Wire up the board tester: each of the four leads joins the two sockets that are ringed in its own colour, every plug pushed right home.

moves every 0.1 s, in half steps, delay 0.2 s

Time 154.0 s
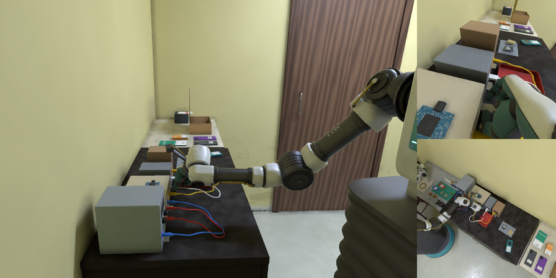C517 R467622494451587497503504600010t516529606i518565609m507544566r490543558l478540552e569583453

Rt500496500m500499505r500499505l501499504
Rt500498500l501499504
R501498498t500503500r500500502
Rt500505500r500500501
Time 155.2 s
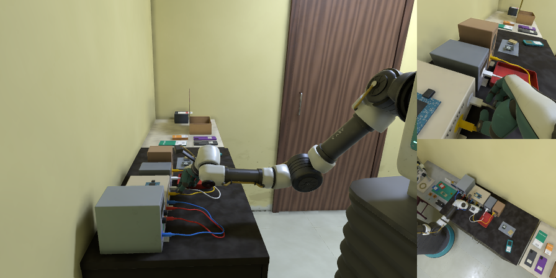C517 R472622493452587494496505600007t518530607i518560608m507543574r490540566l479539559e576586456

Rt500504500i500495500
R500496497t500504500i500495499
R497496498t500504500i501495499
R497496498t500500499i500498499
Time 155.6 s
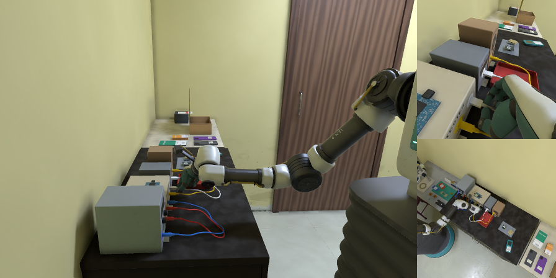C517 R472622493452587494496505600000t517534607i519554608m507543574r490540566l479539559e576586456

R494496498t501502498i501496498m500500499r500500499l500501499
R492496497t501506497i501493496m500500497r500500497l501500497
R491496496t501507497l501500497
R488494496m500500497r500500497l501500497
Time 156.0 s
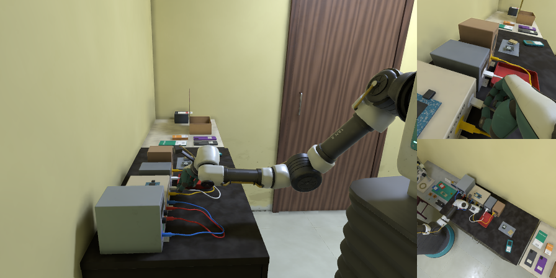C517 R471622493452587494496505600000t517535606i519552608m507543574r490540566l479539559e575586456

R486494495m500500497r500500497l501500497
R483494493m500500497r500500497
R480494493m500500497r500500497l500500498
R478494493
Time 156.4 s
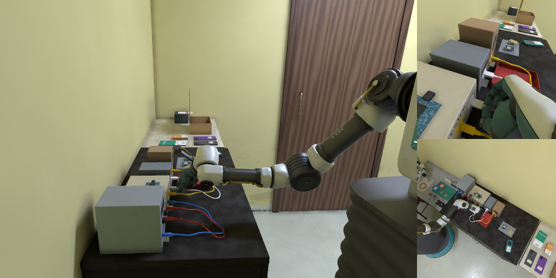C517 R471623494452588494496505600000t517536606i519552608m507543571r490540562l479539556e574586455

R476494492m500500497r500501497l500501498
R476494492
Rm500500497
hold
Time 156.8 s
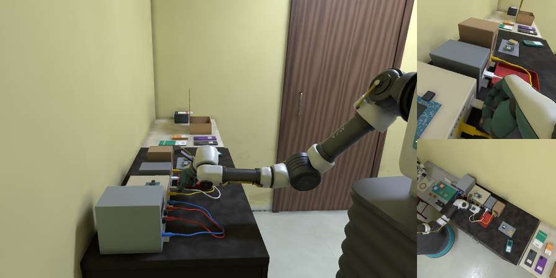C517 R471623494452588494496504600000t517536606i519551607m507543567r490540559l479539553e573585455

Rm500501498r499501499l500501499
hold
R482494491t502505498i501496498m500501500r500501500l500501500
R490494493t501498502i499504500m500499505r500500504l500499502
R498494493t501494501i499512501m499499509r500499507l501499505
R504494495500498500500t500492501i498514501m499499506l500499504
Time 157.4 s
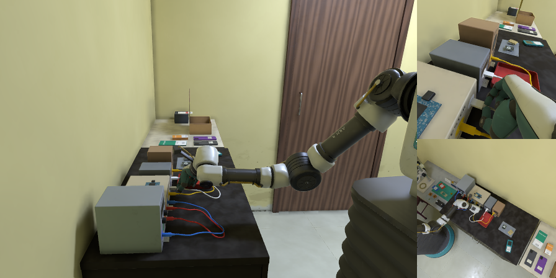C517 R471623494452588495496504600000t517536605i519552607m507545563r490541557l479541551e573585455

R505494496t501491502i498514502
R506494499m500500502r500500502l500500502
R511488498t501495500i500501500m500500504r500500502
R518476496t500496500r500500502l500500502
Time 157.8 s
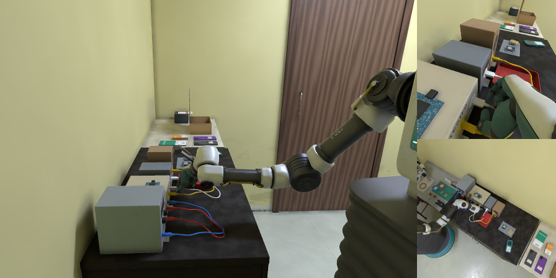C517 R471622493452587494495504600007t517531606i518564607m506543571r490540563l479540556e575586456

R530458497t499497499l500500502
R540444500t499501500r500500501
R550434502
R559428504t500502500l501499501
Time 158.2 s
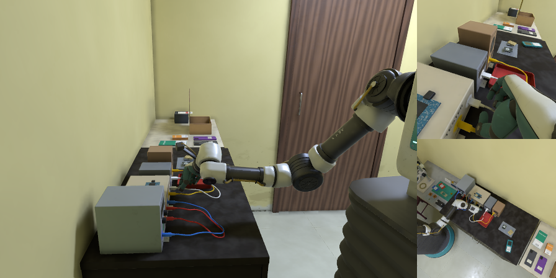C517 R473620493452587494495505600015t518525607i517567608m506543574r490540565l478540558e578587458

R565428503
R566432501
R559440501
R550450500
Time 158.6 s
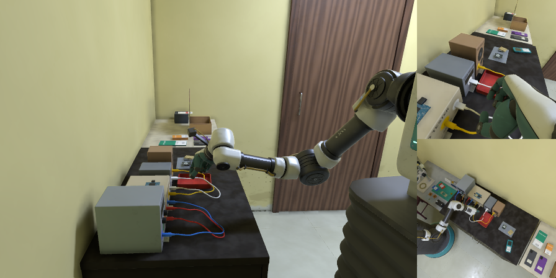C517 R483607494452587494495504600013t517527607i517567608m506543574r490540566l479539560e587586468

R537464500
R526476499
R514484498
hold
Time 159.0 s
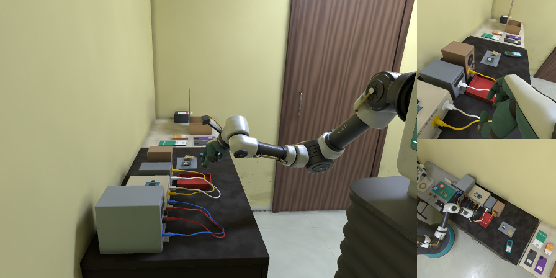C517 R495596494452587494495504600013t517527607i517567608m506543574r490540566l479539560e595580481

hold
hold
hold
hold
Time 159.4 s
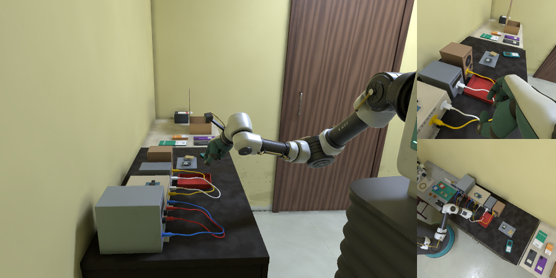C517 R496595494452587494495504600013t517527607i517567608m506543574r490540566l479539560e597578483

R500498497
hold
hold
hold
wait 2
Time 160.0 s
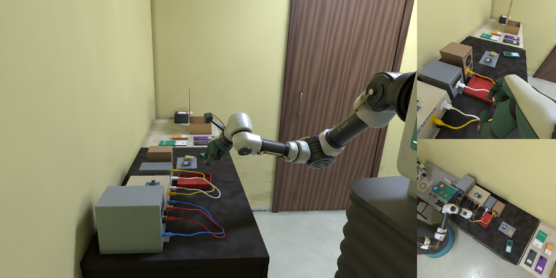C517 R496595494452587494495504600013t517527607i517567608m506543574r490540566l479539560e596579483

hold
hold
hold
hold
